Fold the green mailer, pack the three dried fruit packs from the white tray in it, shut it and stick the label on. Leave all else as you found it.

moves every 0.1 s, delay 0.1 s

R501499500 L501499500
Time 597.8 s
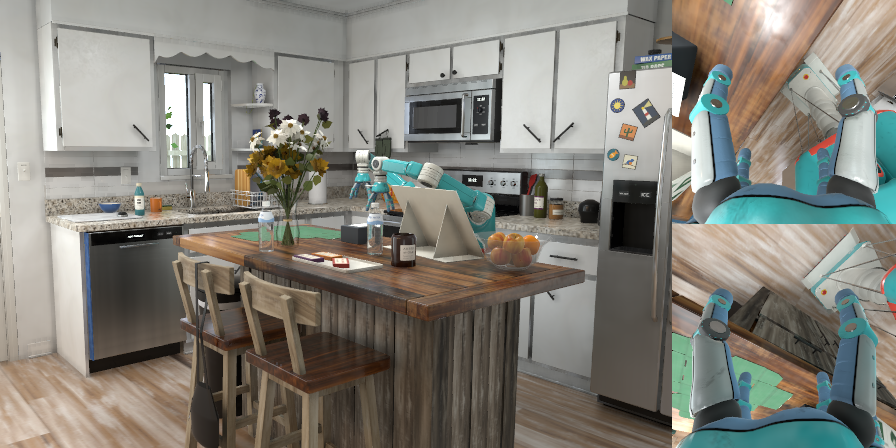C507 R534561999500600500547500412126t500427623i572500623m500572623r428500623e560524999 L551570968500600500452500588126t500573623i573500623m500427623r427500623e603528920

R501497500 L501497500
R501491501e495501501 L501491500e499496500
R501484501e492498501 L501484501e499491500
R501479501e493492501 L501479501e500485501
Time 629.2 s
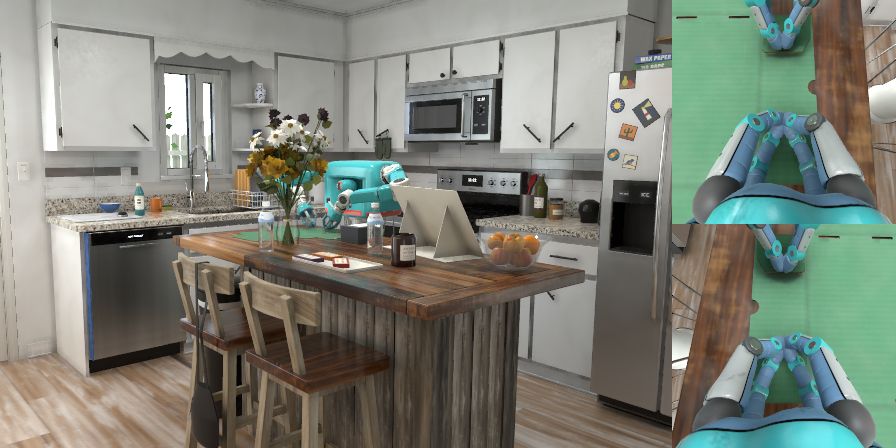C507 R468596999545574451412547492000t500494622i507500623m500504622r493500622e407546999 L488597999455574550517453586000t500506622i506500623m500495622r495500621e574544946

R494468508501500501500 L507467493499500499500t500499499i498500498m500502499r501500499
R490465514m500498499 L512464489t500499499
R485467519501500501500i495500497 L518467482
R479471522501502501500 L520472476499499500500e531473502
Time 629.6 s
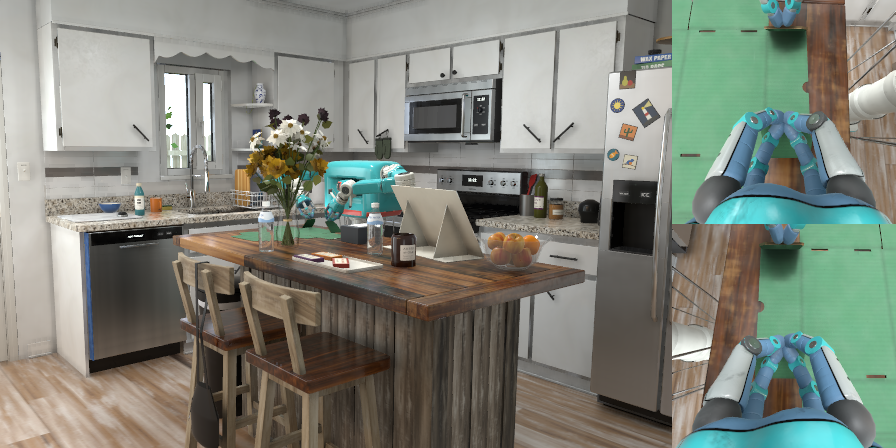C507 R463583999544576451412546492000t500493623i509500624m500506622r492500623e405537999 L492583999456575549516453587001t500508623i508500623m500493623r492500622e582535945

R472478517501507504500r504500498 L514479470496494499500
R467486510502512506500 L506486466494488498500
R466494503502515508500m500498498 L499494466492484498500
R468499497502517508500 L494499469491483498500
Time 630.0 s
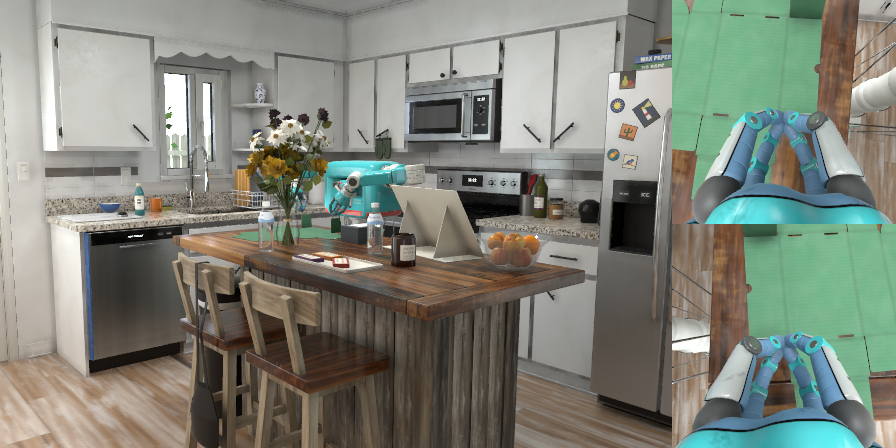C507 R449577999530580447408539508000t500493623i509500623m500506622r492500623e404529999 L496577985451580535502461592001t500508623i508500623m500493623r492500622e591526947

R470501496503517509500 L492501471491483498500m500503498
R470502496503517509500 L492502471491483498500r502500499
R471501495502517509500 L493502471491483498500
R470501495502517509500t500503499 L492502471492483499500t500497498
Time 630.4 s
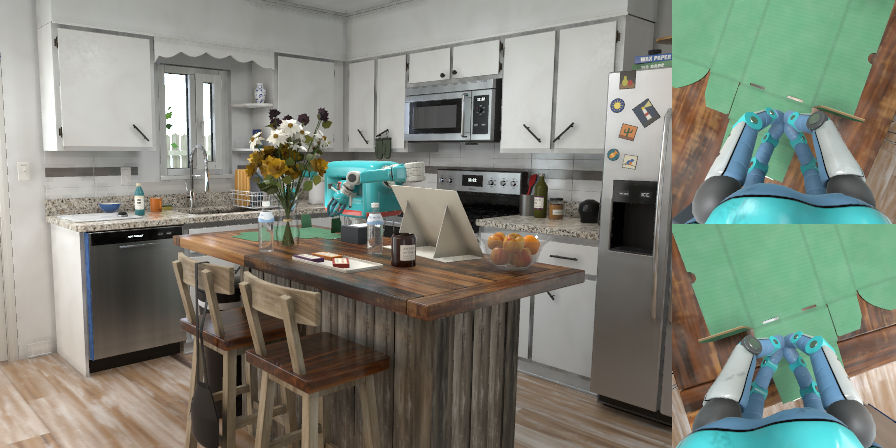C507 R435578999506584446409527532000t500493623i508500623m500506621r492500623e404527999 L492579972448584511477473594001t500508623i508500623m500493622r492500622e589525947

R470501496503517509500e500494491 L492502471491483499500
R470501495503517509500e500494489 L492502471491483498500
R469502493502517509500t500503498 L490503471491483498500
R469506490502517508500 L487506470491484498500
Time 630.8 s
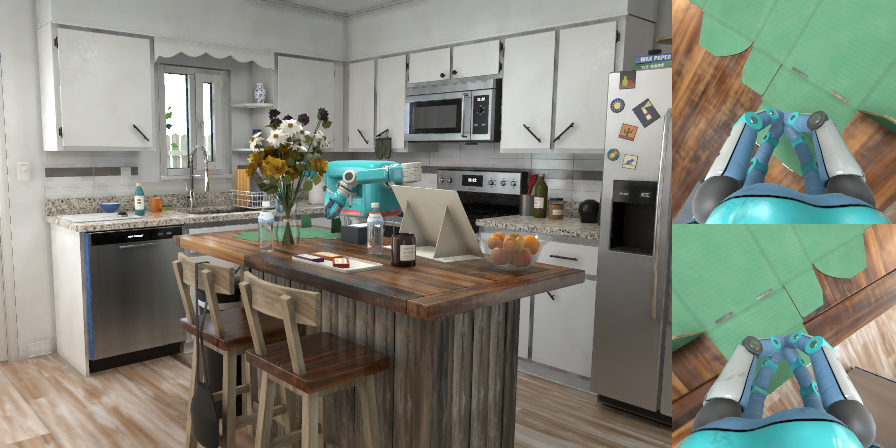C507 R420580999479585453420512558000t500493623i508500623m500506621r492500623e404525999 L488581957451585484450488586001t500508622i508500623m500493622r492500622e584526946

R469511484503515508500 L480512471492485498500t500497499i495500498
R470517477502512507500 L474517473493487498500
R471520473501510506500 L470521475494489499500
R475520475501509505500 L472520478495491499500
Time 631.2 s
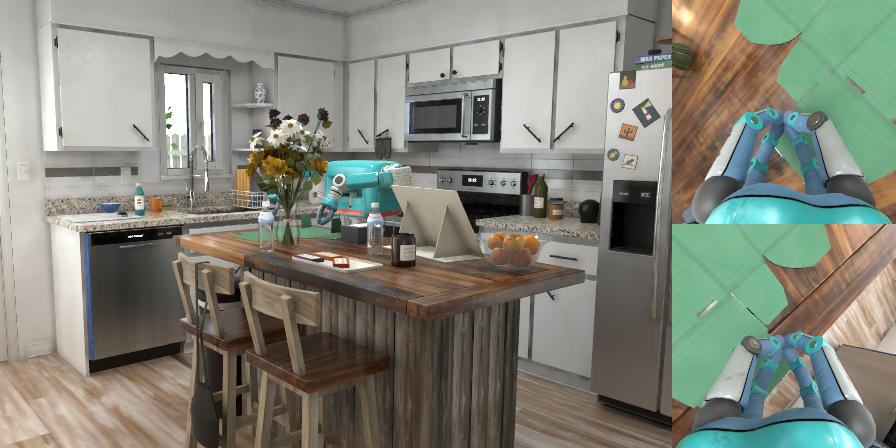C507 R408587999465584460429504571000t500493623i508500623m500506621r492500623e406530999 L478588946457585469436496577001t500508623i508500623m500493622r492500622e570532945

R486511485501506503500 L483512488
R496503495
L501498501
hold
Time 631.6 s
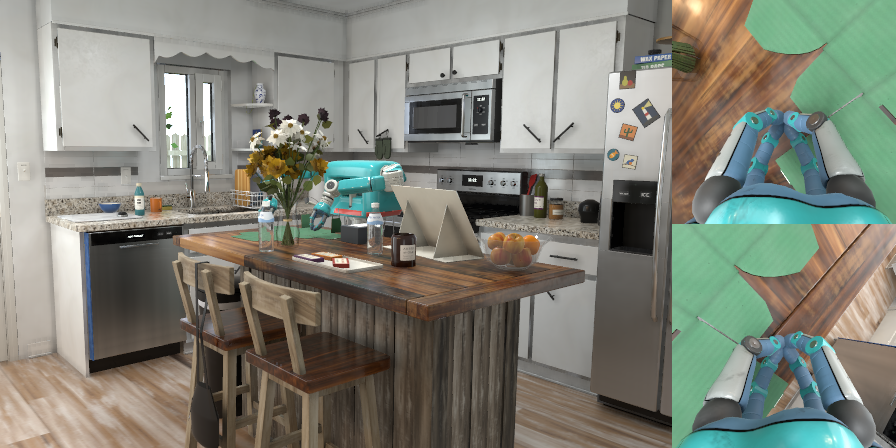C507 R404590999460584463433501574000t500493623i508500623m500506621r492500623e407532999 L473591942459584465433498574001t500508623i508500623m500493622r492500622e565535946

hold
Lt500496498
R497501506 L501502501
R490506515r503500498 L501506500
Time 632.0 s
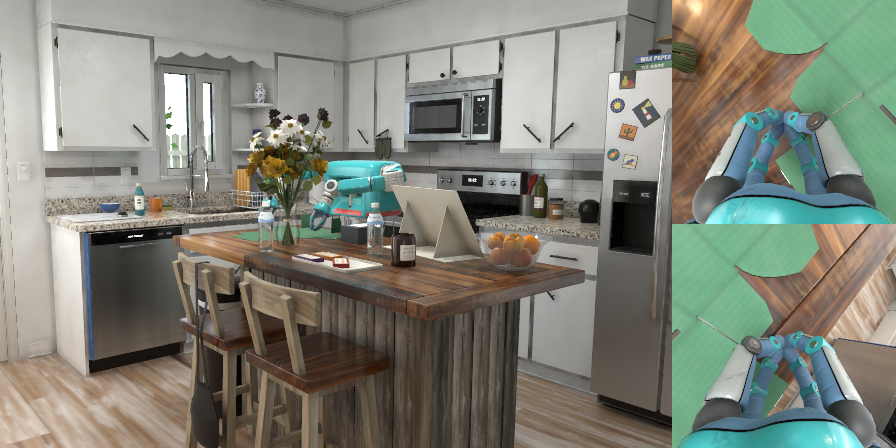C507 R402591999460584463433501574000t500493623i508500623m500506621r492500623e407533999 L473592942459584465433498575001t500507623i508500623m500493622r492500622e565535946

R484510521 L500510499
R482512523 L499511499
R487511517 L500512500
R495512508e499502506 L500512501
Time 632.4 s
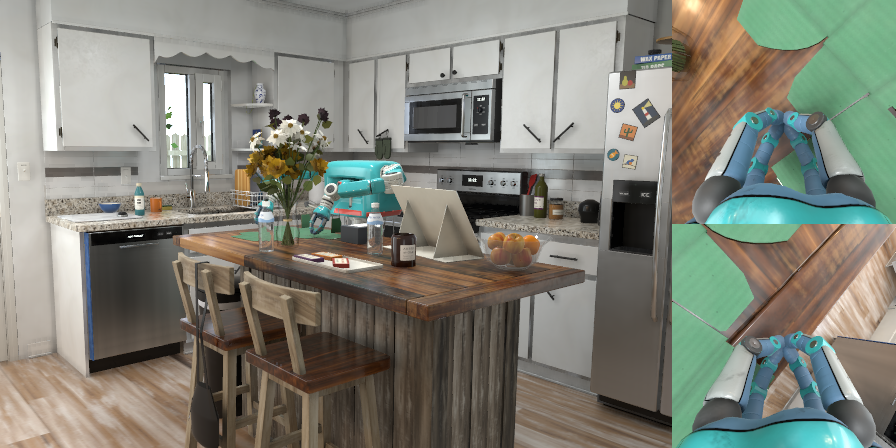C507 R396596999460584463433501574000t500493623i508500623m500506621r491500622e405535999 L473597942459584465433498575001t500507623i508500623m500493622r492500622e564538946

R501510501e500503498 L500509501e498503501
R501505499 L500505502
R501501499r504500498 L497501504
L495500508
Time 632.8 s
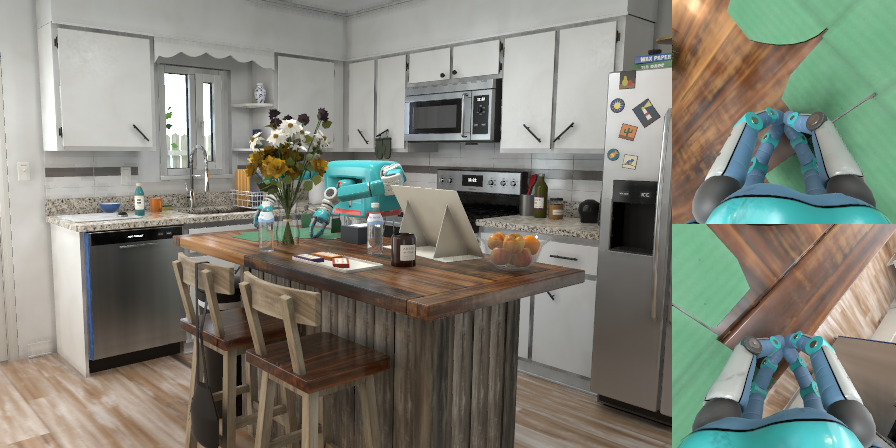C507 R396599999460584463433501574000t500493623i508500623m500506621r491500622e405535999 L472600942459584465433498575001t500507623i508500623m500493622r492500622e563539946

L493498510
L491498511
L491498511
L492499510
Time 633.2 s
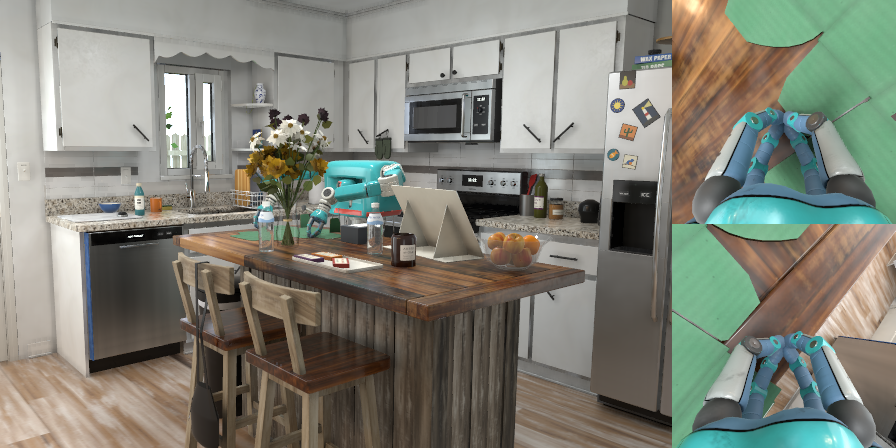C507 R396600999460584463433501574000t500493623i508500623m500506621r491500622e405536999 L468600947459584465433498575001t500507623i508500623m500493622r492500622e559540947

L492499511i494500497
L492499511
L492499511t500487493i481500488m500517489r517500490
L492499510t500483490i476500483m500523484r522500485
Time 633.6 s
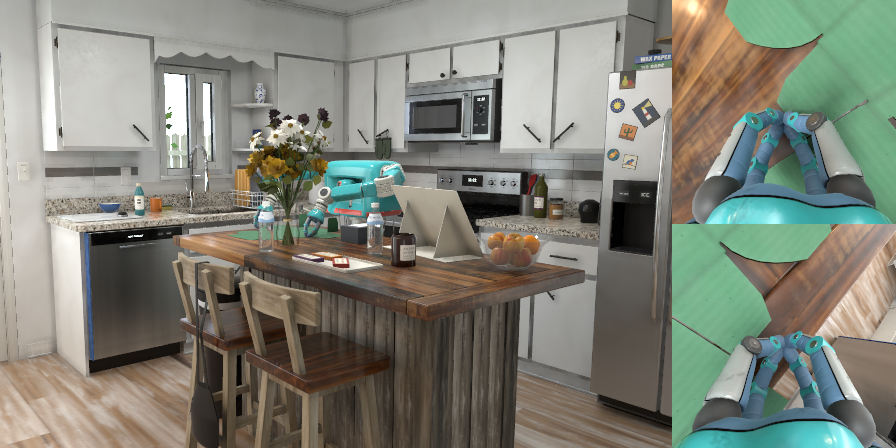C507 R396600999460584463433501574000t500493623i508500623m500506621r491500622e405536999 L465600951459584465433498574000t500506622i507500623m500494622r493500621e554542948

L494499508r522500485
L497498505
Lm500522485
Li477500484r522500486
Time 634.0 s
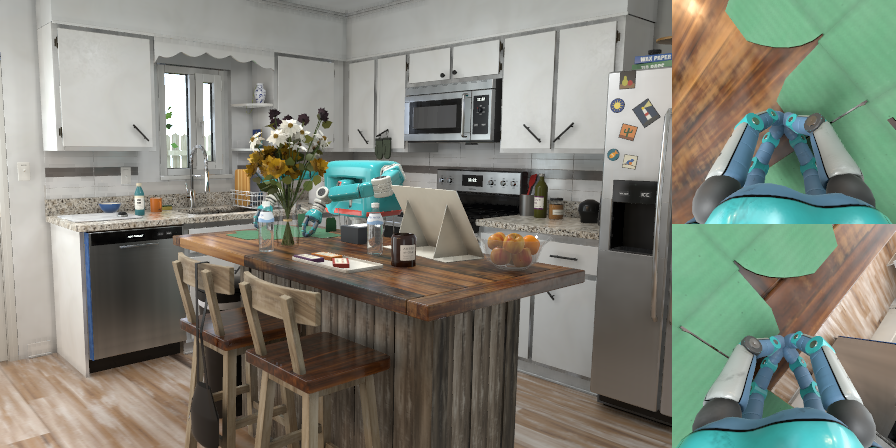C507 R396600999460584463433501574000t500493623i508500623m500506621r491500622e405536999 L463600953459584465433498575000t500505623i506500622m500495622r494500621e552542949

hold
L501499500m500523484
Lr522500485
R501499501 Lt500483488i475500481m500526481r525500482
L502499500t500480485i471500476m500529476r529500477
R501498501 Lt500477482i467500471m500533471r532500472
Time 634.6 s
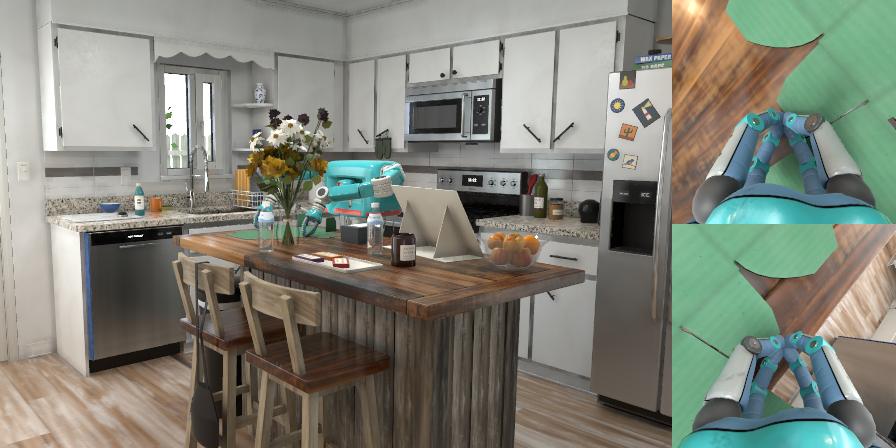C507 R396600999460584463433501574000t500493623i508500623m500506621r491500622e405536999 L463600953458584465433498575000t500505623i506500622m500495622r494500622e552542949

R501498501 Lt500475479i465500466m500536466r535500467
Lt500472475i462500460m500538460r537500461
R502499501500501500500 L501499500500501500500t500470472i461500455m500540454r539500456
R509499504500503500500 L501500497500503500500t500473474i463500459m500538458r537500460
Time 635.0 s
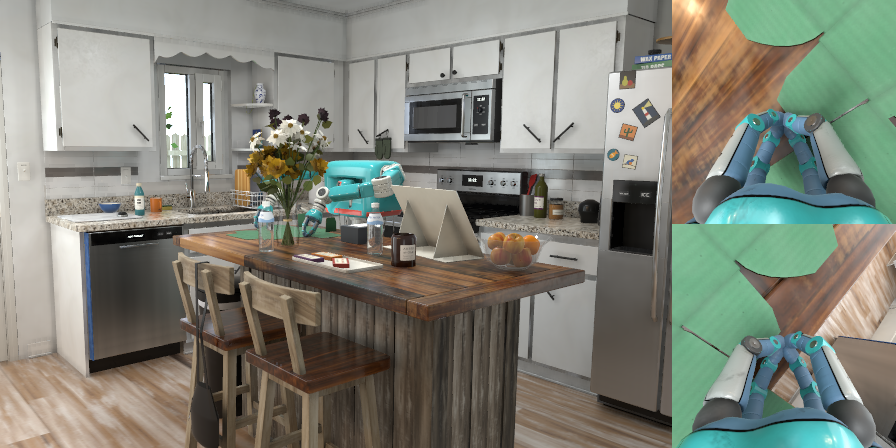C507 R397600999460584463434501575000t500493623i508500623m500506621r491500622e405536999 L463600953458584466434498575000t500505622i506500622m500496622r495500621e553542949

R516500505500505500500 L502500495500505500500t500478481i468500469m500532469r532500470
R515500501 L499499499t500483487i475500479m500526478r525500480
R509499497t500503499 L497499504t500490492i483500487m500518487r517500488
R504499497t500515491i477500485m500481487r520500486 L497499505t500496497i492500494m500508494r507500495
